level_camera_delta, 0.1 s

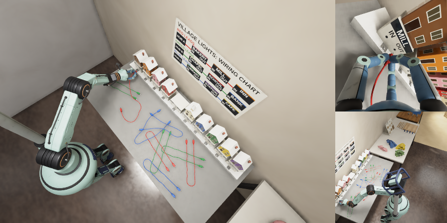R -210 1184 789, 70 43 57, 71 -45 -53, 4, tips 0 -14 145, 4 3 142, -10 7 145. Base. Camera 1247, 5 93 35, 100 -5 0

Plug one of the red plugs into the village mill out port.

R502500500500499501496t498515492i500500500m515481486
